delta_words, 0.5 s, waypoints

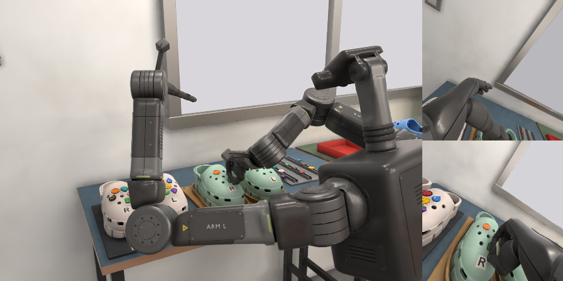R 48 413 1006, -24 92 31, -28 -37 88, 0, tips 17 40 105, 20 50 107, 7 44 63, -10 41 57, -21 41 51. L -100 150 990, 58 38 72, 77 3 -64, 96, tips 15 12 123, 21 -106 124, 4 -106 125, -13 -107 122, -28 -104 102. Base. Camera 509, -1 27 96, 100 3 0

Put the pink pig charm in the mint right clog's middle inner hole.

R right 60 up 30 away 30 tipnear 3 ccw 3 tipright 3 open 16t500484502i498519501m499499510r500499508l501498507 L tipaway 0 B500500500
